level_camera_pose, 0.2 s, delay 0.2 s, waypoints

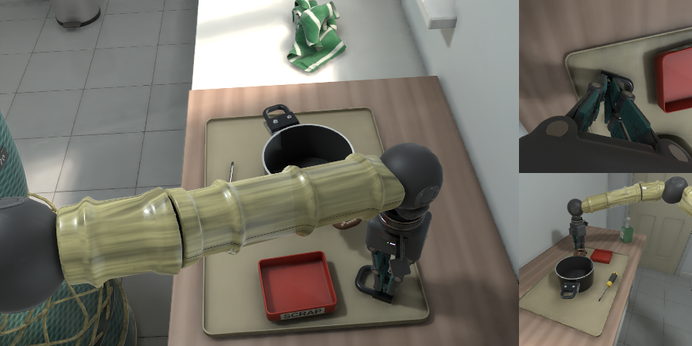R 167 794 509, 0 100 -1, -91 1 42, 9. Camera 836, -4 73 68, 100 5 0
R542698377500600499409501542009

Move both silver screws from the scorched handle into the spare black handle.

R542700377500600500409500541017
